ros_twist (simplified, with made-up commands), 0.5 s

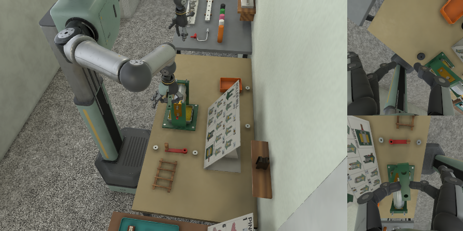R 407 -158 304, -1 0 -100, -99 -11 1, 15, tips 0 -17 128, 23 78 145, 0 15 130, -23 89 140. L 392 364 324, 0 -1 -100, 63 -78 0, 38, tips 0 29 145, 23 -100 131, 0 -27 147, -23 -103 129. Base. Camera 602 -990 1277, -13 61 -78, 99 15 -5

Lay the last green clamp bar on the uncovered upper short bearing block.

right_twist: {linear: {x: 0.008, y: 0.097, z: -0.018}, angular: {x: 0.00, y: -0.02, z: 1.74}}
right_gripper: {position: 0.001}
right_thumb: {thumb_x: 0.000, thumb_y: 0.000, thumb_z: 0.000}
right_index: {index_x: 0.000, index_y: 0.000, index_z: 0.000}
right_middle: {middle_x: 0.000, middle_y: 0.000, middle_z: 0.000}
right_ring: {ring_x: 0.000, ring_y: 0.000, ring_z: 0.000}
left_twist: {linear: {x: 0.000, y: 0.000, z: 0.000}, angular: {x: 0.00, y: 0.00, z: 0.00}}
left_gripper: {position: 0.038}
left_thumb: {thumb_x: 0.000, thumb_y: 0.000, thumb_z: 0.000}
left_index: {index_x: 0.000, index_y: 0.000, index_z: 0.000}
left_middle: {middle_x: 0.000, middle_y: 0.000, middle_z: 0.000}
left_ring: {ring_x: 0.000, ring_y: 0.000, ring_z: 0.000}
cmd_vel: {linear: {x: 0.000, y: 0.000}, angular: {z: 0.000}}
